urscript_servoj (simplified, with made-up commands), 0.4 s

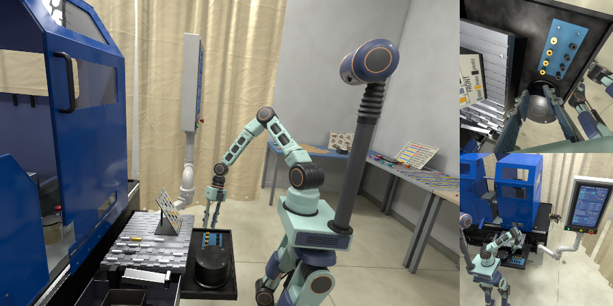R joints 65 52 39 117 -23 26 40, 421 -127 860, 12 34 -93, -80 -52 -30, 36. Torso joints 429. Base. Camera 375 886 1514, -2 -96 -26, -100 0 9
servoj([1.1289, 0.9156, 0.6800, 2.0466, -0.3962, 0.4510, 0.6907])
rq_move(189)
set_torso([0.429])
set_base([0.000, 0.000, 0.0000])

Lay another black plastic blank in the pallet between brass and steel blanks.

servoj([1.2783, 1.1186, 0.6582, 1.7641, -0.3124, 0.7677, 0.6255])
set_base([0.000, 0.000, 0.0001])
